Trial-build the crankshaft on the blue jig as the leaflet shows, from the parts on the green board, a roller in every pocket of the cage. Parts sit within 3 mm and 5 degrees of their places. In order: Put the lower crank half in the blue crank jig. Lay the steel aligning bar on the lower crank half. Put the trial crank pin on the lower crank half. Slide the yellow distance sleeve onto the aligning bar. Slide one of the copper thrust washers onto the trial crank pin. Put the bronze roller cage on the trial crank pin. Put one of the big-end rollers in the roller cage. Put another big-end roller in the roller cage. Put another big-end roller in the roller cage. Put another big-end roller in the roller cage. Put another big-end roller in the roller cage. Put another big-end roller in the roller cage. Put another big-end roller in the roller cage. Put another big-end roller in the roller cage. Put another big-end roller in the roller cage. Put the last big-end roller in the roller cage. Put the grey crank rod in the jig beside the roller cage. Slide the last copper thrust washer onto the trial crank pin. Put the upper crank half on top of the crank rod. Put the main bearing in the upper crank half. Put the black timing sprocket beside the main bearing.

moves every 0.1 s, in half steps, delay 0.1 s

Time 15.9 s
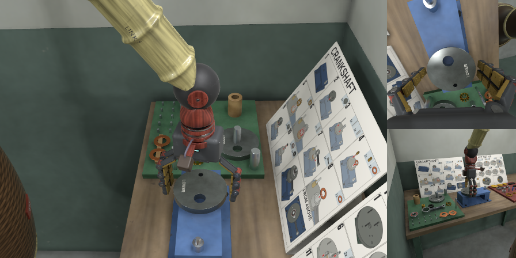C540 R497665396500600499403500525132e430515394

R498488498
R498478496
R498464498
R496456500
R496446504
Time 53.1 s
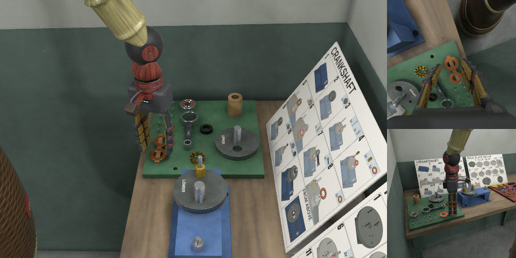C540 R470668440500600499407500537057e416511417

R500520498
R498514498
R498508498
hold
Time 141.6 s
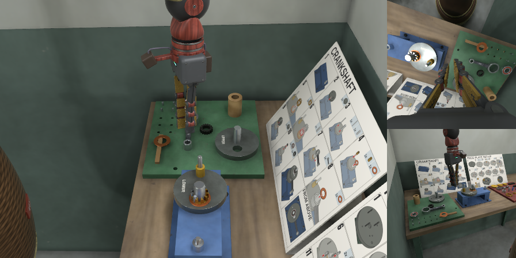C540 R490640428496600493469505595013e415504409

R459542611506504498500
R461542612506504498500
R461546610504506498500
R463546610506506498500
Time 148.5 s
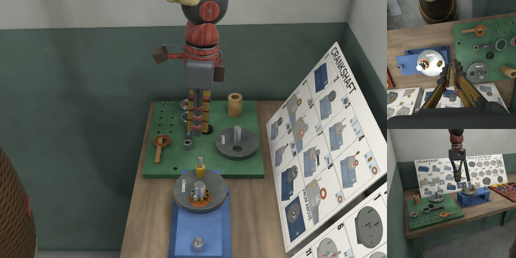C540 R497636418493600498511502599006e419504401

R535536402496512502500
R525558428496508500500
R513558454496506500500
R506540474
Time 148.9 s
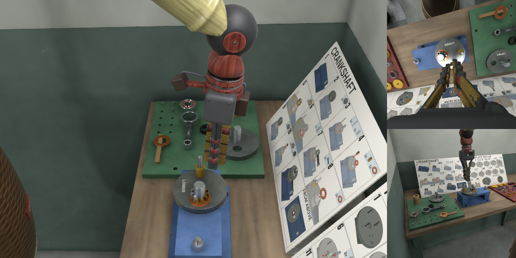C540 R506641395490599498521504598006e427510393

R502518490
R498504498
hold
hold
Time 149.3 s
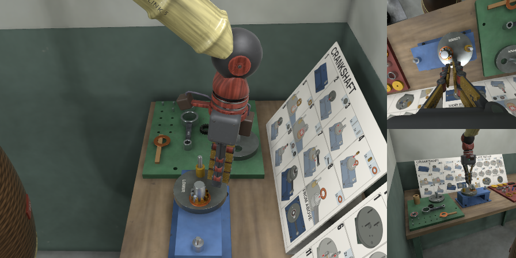C540 R507647391490599497522505597006e430514392

hold
hold
R498498502
R498498504
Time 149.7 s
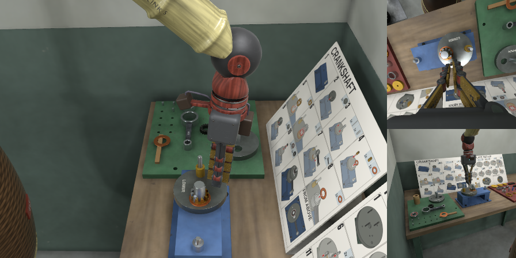C540 R507647391490599497522506597006e430514392

hold
hold
hold
R496496498500502500500
R492498496
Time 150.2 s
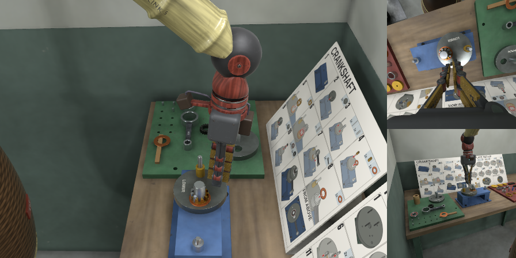C540 R507647391490599497522506597006e430514392

R488500496500502500500
R486500496500504500500
R486500496
R488500496500502500500
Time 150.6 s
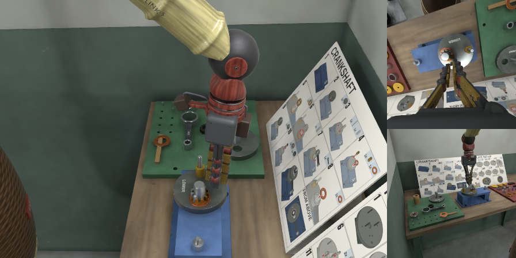C540 R506648391490599497524505597006e429513391

R490500496500502500500
R492502496
R492504498
hold
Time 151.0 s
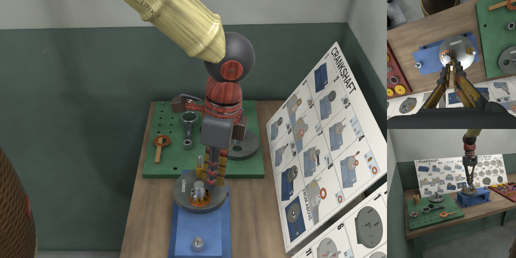C540 R504648390490599497526505596006e429513391

R496500500
R498500500
R498502500
R498502500
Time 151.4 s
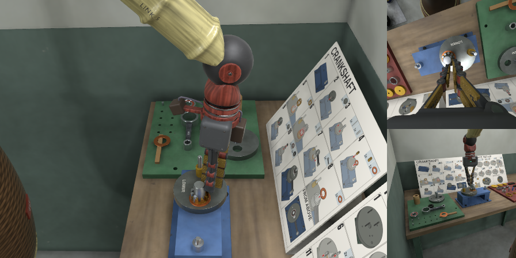C540 R503649390490599497526505596006e429513391

hold
R496502500
hold
R498500500
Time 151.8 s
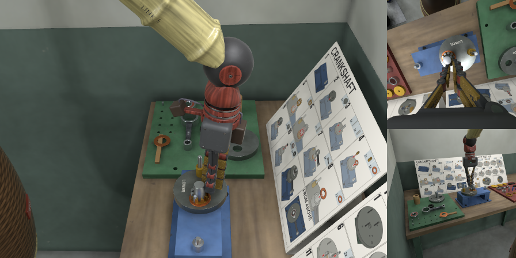C540 R503650390490599497526505596006e429514391

R498498500
hold
hold
hold
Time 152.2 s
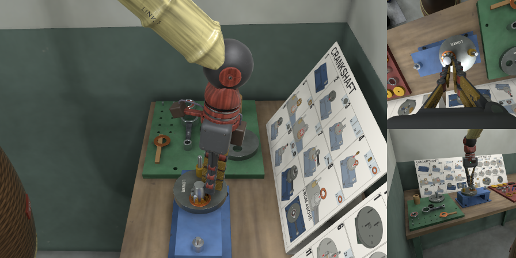C540 R503651389490599497526505596006e430514391

hold
R498496500500500500510
R498496500500500500507
hold
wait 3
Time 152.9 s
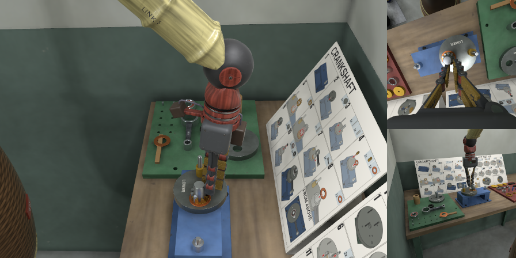C540 R503651389490599497526505596013e430514391

hold
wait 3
R500478500
R502458502
R498438514
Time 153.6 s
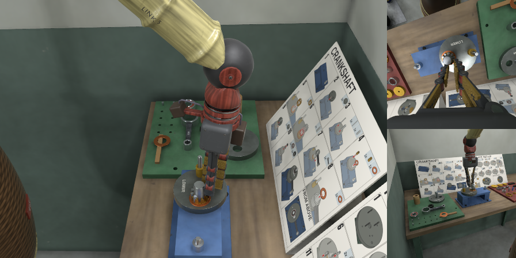C540 R503651389490599497526505596013e429514391

R490436532500498498500
R477446568502494498500
R465464604504492498500
R458482625504490498500
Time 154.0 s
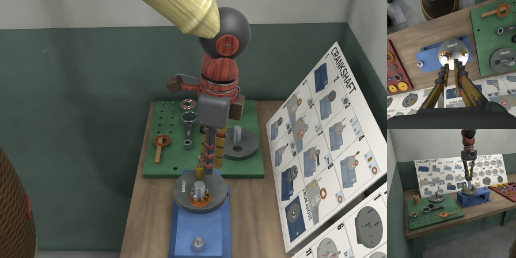C540 R503639393491600497525505597013e423507394

R458496631504488498500
R458514631504490498500
R456530627506490498500
R458538625506490496500
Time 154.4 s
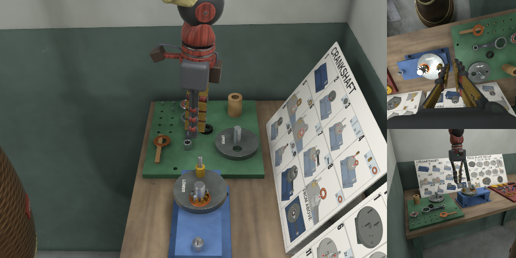C540 R494638422493600499517502598013e417504405

R458540623506490496500
R458542623506490496500
R458546621506490496500
R460546622506490496500
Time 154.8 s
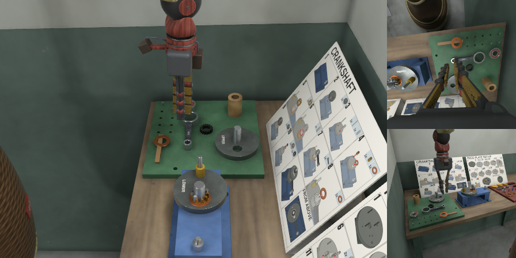C540 R486646448495600501510499600013e416507417

R460546621506490496500
R460548621506490496500
R460550617506490496500
R465546608506490496500
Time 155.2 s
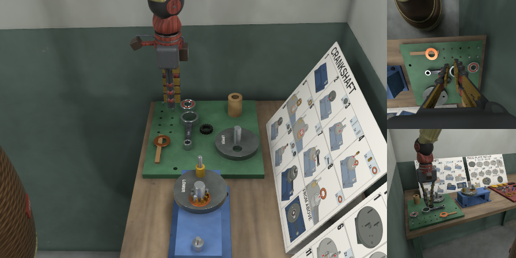C540 R478656474498600503503497600013e415514431

R469540594506492498500
R477530570506494498500
R485520546504496498500
R492508520
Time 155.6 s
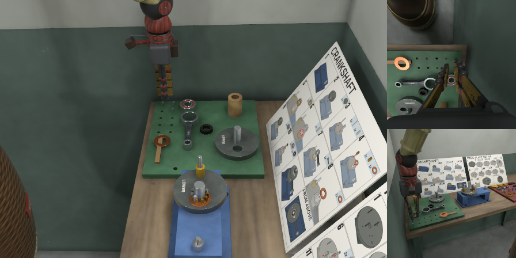C540 R472665494499600505497495600013e415521442

R496502506
R498498498
hold
hold
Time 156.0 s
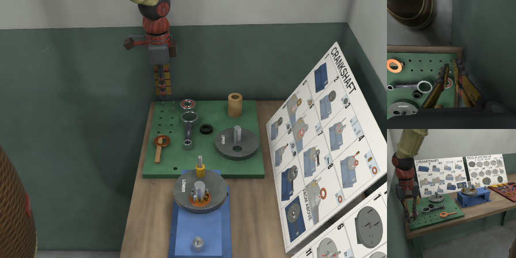C540 R471666497500600506496494600013e415522444

hold
hold
R500496494
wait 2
R498496498
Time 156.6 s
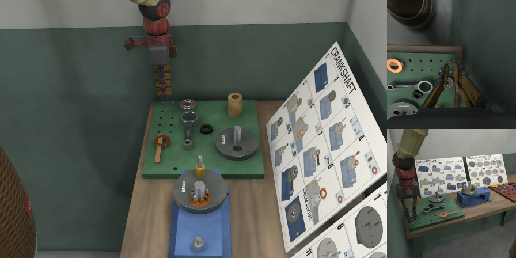C540 R471666497500600506496494600013e415522444

hold
R498504498
R498518498
R496526496
R498522498
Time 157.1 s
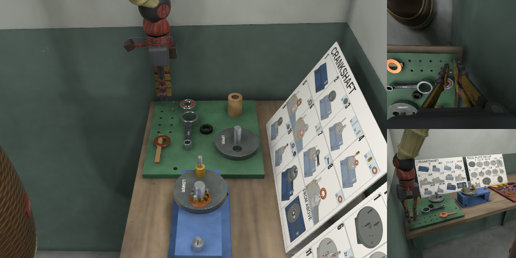C540 R471668497500600506496494600013e415523444

R500514498
R498508498
hold
hold
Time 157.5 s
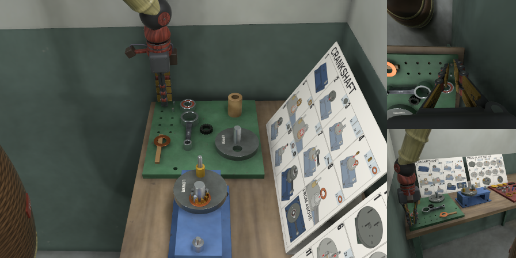C540 R471673497500600506496494600013e417526445

hold
R500496496500500500487
hold
hold
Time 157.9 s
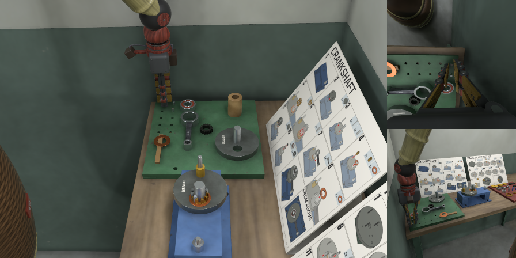C540 R471673497500600506496494600013e416526445

hold
hold
hold
hold
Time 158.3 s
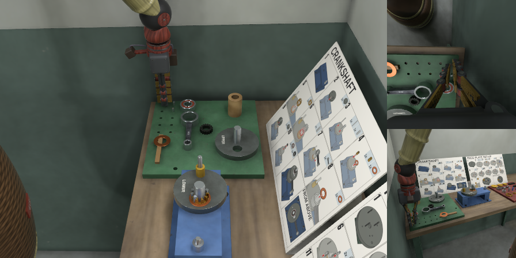C540 R471673497500600506496494600007e417526445

hold
hold
hold
hold
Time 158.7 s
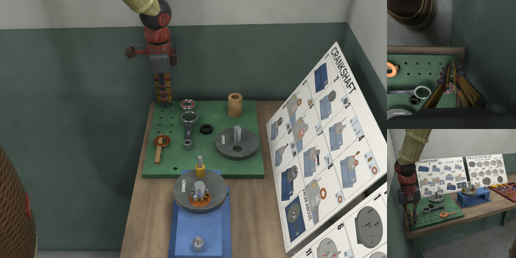C540 R471673496500600506496494600006e417526445

hold
R498476498
R500458494
R506450472500506500500
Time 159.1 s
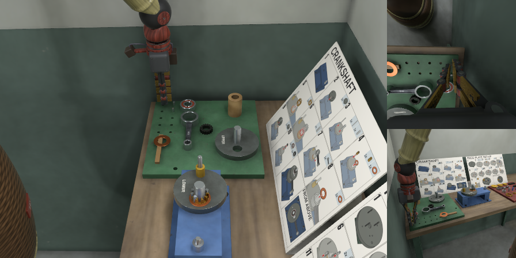C540 R471670497500600506496494600005e416525445

R515456444500512502500
R525458416500520504500
R533452398500524504500
R533448386498526504500
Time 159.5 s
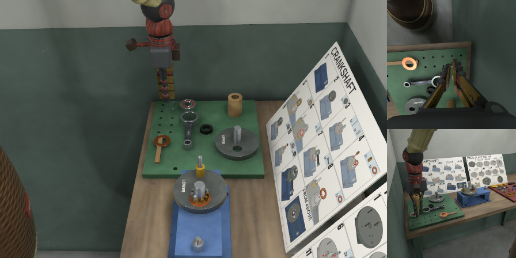C540 R475662484499600507506493600005e415518438

R533446384498526504500
R536448384496526506500
R536450382496528506500
R538452382496528506500
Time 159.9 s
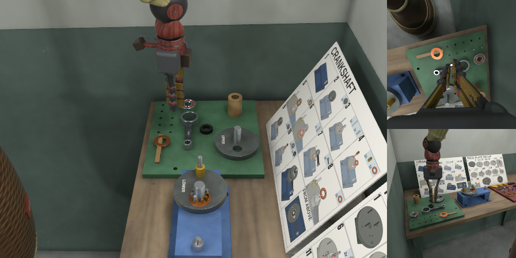C540 R482651461497600507525494597005e416510423

R536454380496528504500
R538454380496528504500
R536454378496528504500
R538454378496528504500
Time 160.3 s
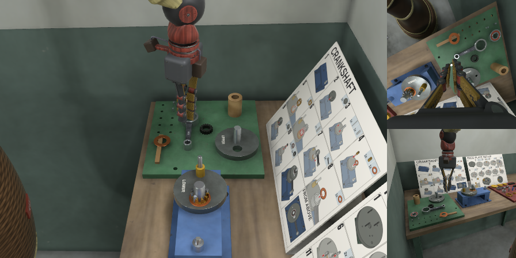C540 R490643437495600506544496590005e416506411

R538458378496528504500
R540464379494528506500
R540474377494528506500
R540496379494528506500
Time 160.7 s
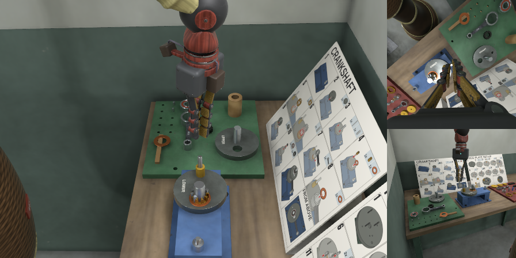C540 R497635412493600505561500579005e418504399

R536518382496526504500
R529542400496522502500
R523552424496518502500
R513550452496512502500
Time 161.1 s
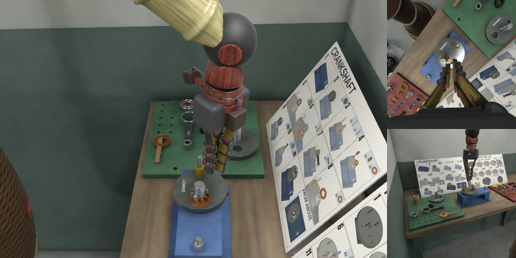C540 R504638392491599505573503569005e425508389

R506538474496506500500
R500520490
hold
R498496500
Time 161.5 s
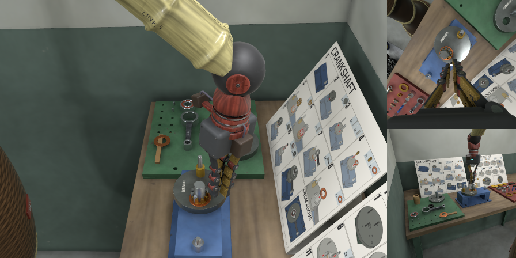C540 R506647384490599504576505564005e430514386

hold
hold
hold
R498496504
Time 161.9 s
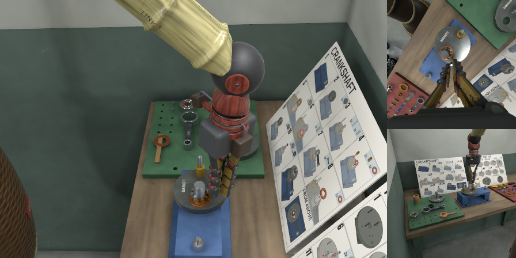C540 R506647384490599504576505564005e430514386

hold
hold
hold
R496496502
R492498502500502500500
